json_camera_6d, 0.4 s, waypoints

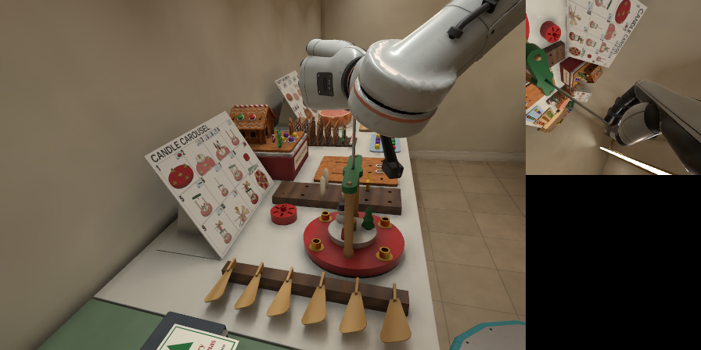R 172 -180 598, 55 -37 75, -83 -10 55, 1, tips 21 54 176, 33 77 178, 9 76 178, -14 61 79, -31 59 72. Base. Camera 485, -10 -91 -41
{"arm": {"position": [0.172, -0.180, 0.598], "rotation": [0.126, 0.922, 0.365, -0.828, -0.105, 0.551], "gripper": 0.001, "thumb": [0.021, 0.054, 0.176], "index": [0.033, 0.077, 0.178], "middle": [0.009, 0.076, 0.178], "ring": [-0.014, 0.061, 0.079], "little": [-0.031, 0.059, 0.072]}, "base": [0.000, 0.000, 0.000]}

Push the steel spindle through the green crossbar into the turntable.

{"arm": {"position": [0.172, -0.146, 0.609], "rotation": [0.138, 0.915, 0.380, -0.827, -0.105, 0.552], "gripper": 0.000, "thumb": [0.024, 0.069, 0.172], "index": [0.032, 0.069, 0.175], "middle": [0.009, 0.069, 0.175], "ring": [-0.014, 0.062, 0.079], "little": [-0.030, 0.059, 0.072]}, "base": [0.000, 0.000, 0.000]}
